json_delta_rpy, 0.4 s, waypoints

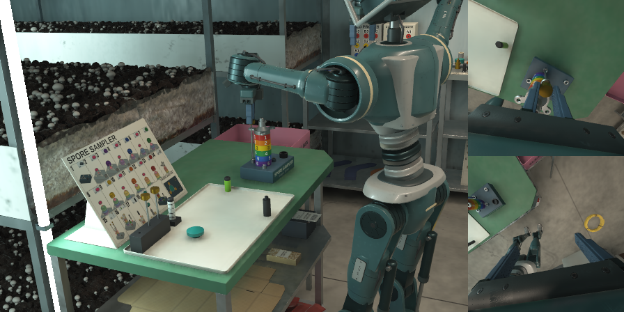R 354 -325 1315, 0 0 -100, 0 -100 0, 110. L 553 75 1075, 4 1 -100, 51 -86 1, 25. Base. Camera -866 1485 1653, 69 -64 -34, -69 -72 -6

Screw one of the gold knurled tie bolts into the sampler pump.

{"left": {"position": {"x": 0.5, "y": 0.2, "z": -8.0}, "rotation": {"roll": -0.4, "pitch": 0.1, "yaw": -5.5}, "grip": 0.18}, "base": {"forward": -0.1, "left": 0.1, "turn_left": 0.0}}
